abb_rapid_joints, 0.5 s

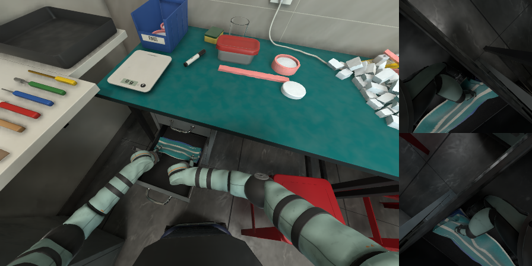R joints 65 7 -75 65 35 -92 -48, 538 6 415, 88 -30 -38, -35 13 -93, 5, tips 12 23 105, 19 40 105, 3 41 107. L joints 36 28 -29 84 34 -58 -147, 600 176 415, 87 -31 -38, 35 -13 93, 5, tips 14 -27 105, 19 -44 105, 8 -44 106. Torso joints 46. Base. Head -3 34. Camera 303 -3 1096, 50 -4 -87, -5 -100 2
T_ROB_R: MoveAbsJ [64.6,6.9,-75.0,64.7,34.9,-91.8,-48.2], vmax, fine, tool0;
T_ROB_R: g_MoveTo 4.9;
T_ROB_R: Set_thumb [11.7,23.2,104.8];
T_ROB_R: Set_index [18.5,40.3,105.0];
T_ROB_R: Set_middle [3.1,41.1,106.6];
T_ROB_L: MoveAbsJ [35.5,27.6,-28.8,83.9,33.9,-58.4,-147.2], vmax, fine, tool0;
T_ROB_L: g_MoveTo 4.7;
T_ROB_L: Set_thumb [14.2,-26.9,105.1];
T_ROB_L: Set_index [19.4,-44.4,104.9];
T_ROB_L: Set_middle [7.6,-44.0,106.4];
Set_torso [46.2];
Set_base [0.0,0.0,0.0];
Set_head [-2.9,34.4];

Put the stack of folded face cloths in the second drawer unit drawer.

T_ROB_R: MoveAbsJ [64.2,6.7,-73.9,64.6,37.9,-91.0,-50.4], vmax, fine, tool0;
T_ROB_R: g_MoveTo 0.0;
T_ROB_R: Set_thumb [15.0,52.4,93.9];
T_ROB_R: Set_index [15.7,23.0,95.8];
T_ROB_R: Set_middle [4.9,29.4,100.2];
T_ROB_L: MoveAbsJ [35.7,27.8,-29.2,84.0,36.5,-62.6,-146.3], vmax, fine, tool0;
T_ROB_L: g_MoveTo 0.0;
T_ROB_L: Set_thumb [15.2,-53.8,93.7];
T_ROB_L: Set_index [16.4,-30.4,98.1];
T_ROB_L: Set_middle [4.4,-32.8,100.4];
Set_head [-3.0,34.3];
